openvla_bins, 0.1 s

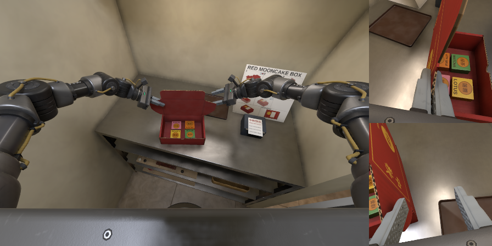R 158 -135 784, -78 12 61, 21 -87 45, 64. L -118 -103 755, 82 27 50, -1 88 -47, 2. Base. Head 0 54. Camera 1593, 0 -58 -81

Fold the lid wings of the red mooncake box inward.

128 134 126 129 121 118 149 128 129 127 128 128 128 1 128 128 128 128 128
